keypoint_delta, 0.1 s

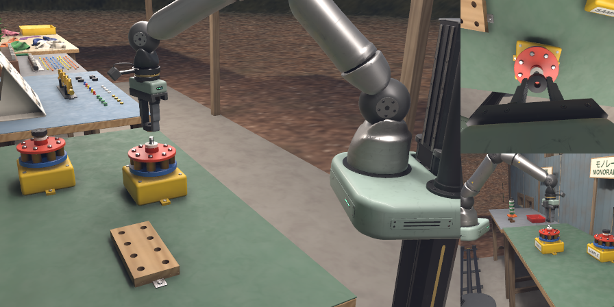R -211 335 1111, 0 100 1, -66 0 75, 38. Base. Camera 527, 0 35 94, 100 0 0

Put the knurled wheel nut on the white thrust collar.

R500510499476500527525500470 B500500500
